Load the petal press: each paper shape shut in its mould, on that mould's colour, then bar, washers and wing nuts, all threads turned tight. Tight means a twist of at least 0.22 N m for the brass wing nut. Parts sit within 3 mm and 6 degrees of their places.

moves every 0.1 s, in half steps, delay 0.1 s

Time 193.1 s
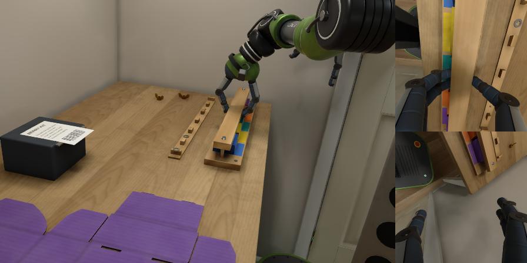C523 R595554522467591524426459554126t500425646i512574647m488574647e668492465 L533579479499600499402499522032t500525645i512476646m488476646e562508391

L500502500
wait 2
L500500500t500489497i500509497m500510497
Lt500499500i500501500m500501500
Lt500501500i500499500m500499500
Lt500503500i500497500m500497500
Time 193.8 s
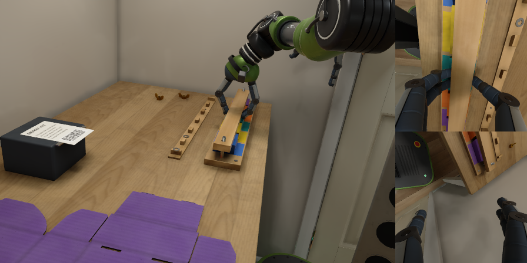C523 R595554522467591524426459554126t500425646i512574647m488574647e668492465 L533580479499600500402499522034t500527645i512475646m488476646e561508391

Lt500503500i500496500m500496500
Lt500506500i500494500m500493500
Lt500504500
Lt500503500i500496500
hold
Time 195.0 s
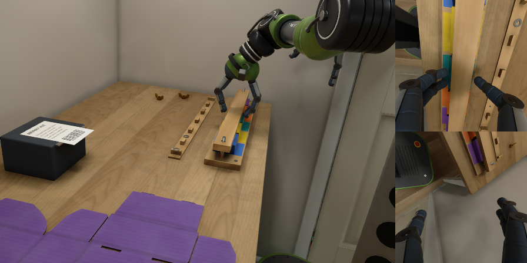C523 R595554522467591524426459554126t500425646i512574647m488574647e668492465 L533577479498600500402499521048t500533645i512468646m488468646e562508391

L501478497t500501500
hold
L500494500
hold
hold
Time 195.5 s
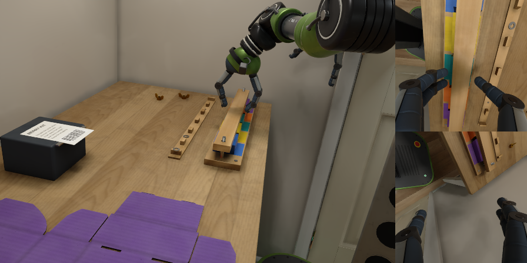C523 R595554522467591524426459554126t500425646i512574647m488574647e668492465 L533574479498600500402499521048t500534645i512468646m488468646e562508390

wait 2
Lt500506502i500493502m500494502
Lt500520504i500480504m500480504
Lt500532502i500469502m500469502
Lt500531499i500469499m500469499
Lt500523497i500476497m500476497
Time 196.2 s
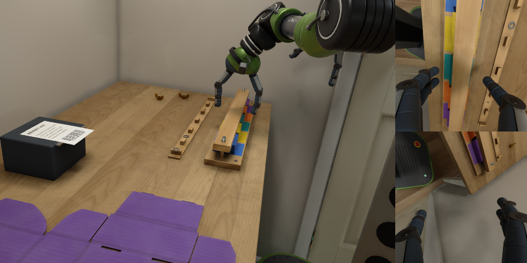C523 R595554522467591524426459554126t500425646i512574647m488574647e668492465 L533574479498600500402499521104t500562648i512440650m488440650e562508391

Lt500513497i500486497m500486497
Li500493498
Lt500503499
Lt500496500i500503500m500503500
L499496498t500488500i500512500m500511500
L495492496t500488500m500511500
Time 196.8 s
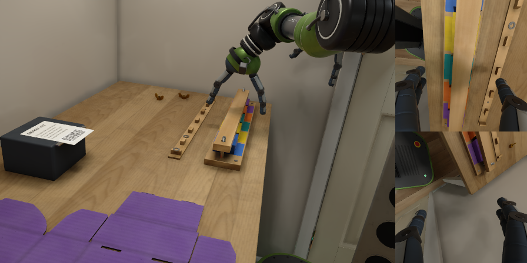C523 R595554522467591524426459554126t500425646i512574647m488574647e668492465 L533574479498600500402499521126t500572646i512429647m488429647e562508391

L488488491500502500500t500489499i500510499m500510499
L483486487t500489499i500510499m500510499
L477488486500504500500t500489500i500511500m500511500
L475490485t500488500i500512500m500512500
L474494483t500487497i500513498m500512499
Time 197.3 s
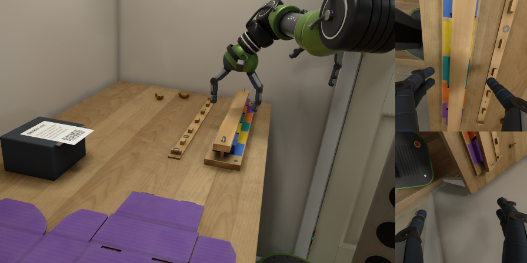C523 R595554522467591524426459554126t500425646i512574647m488574647e668492465 L530572477499600500403499523090t500554645i512447647m488446647e563507389

L473496481500502500500t500488493i500512494m500512495
L473496481501504502500t500487487i500513488m500512489
L473498481t500488487i500512486m500513485
L473498481501504502500t500489491i500511490m500511489
L473500481t500489496i500510495m500510494
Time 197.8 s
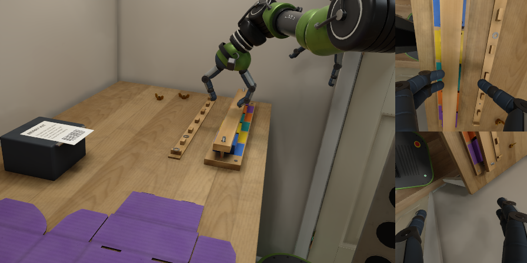C523 R595554522467591524426459554126t500425646i512574647m488574647e668492465 L524571473498600500403498525049t500534632i512467634m488467634e566507386

L473500481500504500500t500490498i500510498m500510498
L472500480500504500500t500488499i500513499m500512499
L471500482501504502500t500497498i500502499m500502499
L471500482501504502500t500493496i500505498m500505498
L471500482501504502500t500496500i500504500m500505500
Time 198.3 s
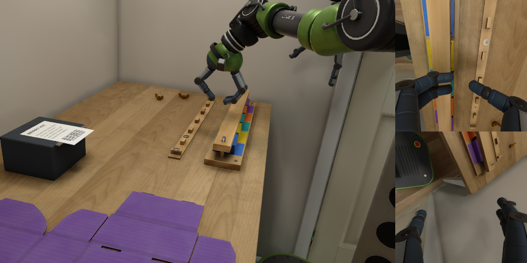C523 R595554522467591524426459554126t500425646i512574647m488574647e668492465 L518572469498600500404498528024t500521629i512480630m488479630e570506385

L473500481501504502500t500494498i500505499m500505499
L473500481501504502500t500500502i500502501m500502501
L473502481501506502500t500498500i500502500m500502500
L473504481t500494497i500505498m500506498
L473506481498504501500t500499500i500501500m500501500
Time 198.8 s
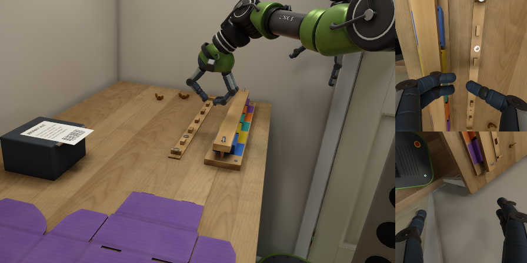C523 R595553522467591524426459554126t500425646i512574647m488574647e668492465 L513572466497600501405497531015t500516628i512484630m488483630e573506386

L474506483498504501500t500502502i500500501m500500501
L474508483500504500500t500504503
L474510483501504502500
L475514482501504502500
L476518484501504502500
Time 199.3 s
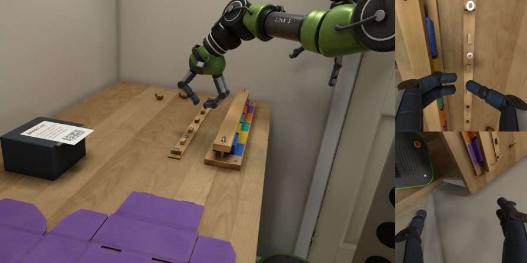C523 R595554522467591524426459554126t500425646i512574647m488574647e668492465 L507573462497600501406497533014t500516629i512485631m488485631e576505387

L479520485500504500500
L481522488500504500500
L482524490500504500500
L485528490
L488528491501504502500
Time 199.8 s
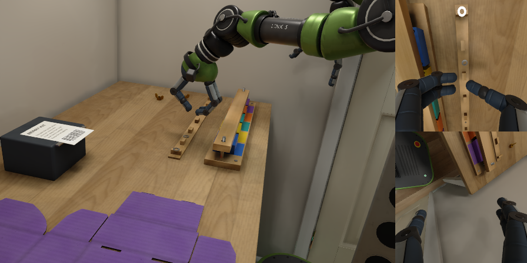C523 R595553522467591524426459554126t500425646i512574647m488574647e668492465 L503578459497600501407497536015t500517629i512485631m488485631e578506390

L490530492
L492530495
L495530496500502500500
L496528498
L497524499500502500500
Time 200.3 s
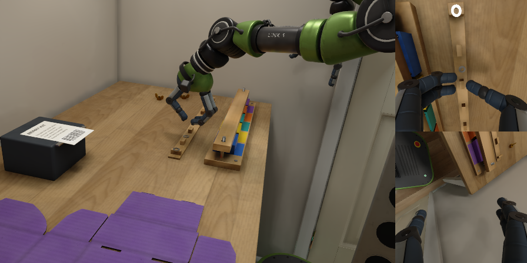C523 R595553522467591524426459554126t500425646i512574647m488574647e668492465 L501584458497600502407496538015t500517629i512485631m488485631e578506391

L497518499
L500514500
L500512500
L500512500
hold
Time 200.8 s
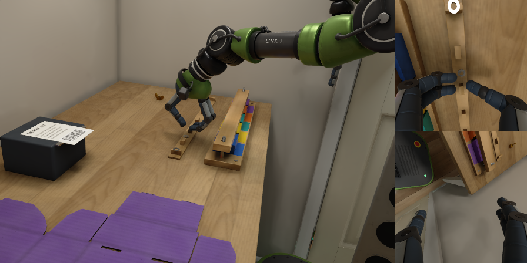C523 R595554522467591524426459554126t500425646i512574647m488574647e668492465 L501588458496600502408496538015t500517629i512485631m488485631e577506392

hold
hold
L502500499
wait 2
L502508499
L502518499
L502522499
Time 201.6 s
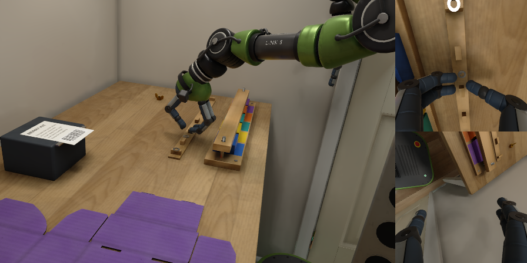C523 R595553522467591524426459554126t500425646i512574647m488574647e668492465 L501589458497600502408496538015t500517629i512485631m488485631e577507392

L502520499
hold
L500506500
hold
hold
